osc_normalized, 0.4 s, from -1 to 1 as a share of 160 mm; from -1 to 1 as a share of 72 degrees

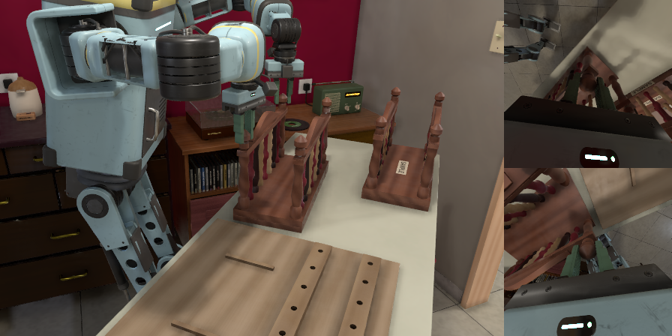R 327 -177 229, 0 0 -100, -55 -84 0, 28. L 430 166 228, 0 0 -100, 98 22 0, 28. Base. Camera 373 -1125 585, -3 91 -42, 100 4 2

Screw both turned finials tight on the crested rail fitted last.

[0.000, -0.001, -0.009, 0.000, 0.000, -0.668, 1.00, 0.000, 0.000, 0.000, 0.000, 0.000, 0.000, 1.00, 0.000, 0.000, 0.000]
